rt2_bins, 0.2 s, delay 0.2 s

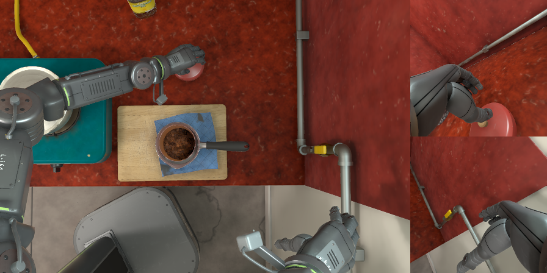R 514 55 1167, 0 0 -100, 100 0 0, 81, tips 13 -10 103, 18 89 104, 3 90 105, -11 90 102, -24 88 86. L 520 459 709, 32 -6 -95, -95 -6 -32, 38, tips 12 -14 105, 18 -64 106, 3 -65 105, -10 -66 102, -23 -67 92. Camera 424 236 1700, 3 3 -100, 88 -47 1

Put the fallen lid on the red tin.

0 128 128 128 128 128 128 0 128 128 128 128 128 128 128 128 128 128 128 128 128 128 128 125 133 127 132 138 133 136 128 128 128 128 128 128 128 128 128 128 128 128 128 128 128
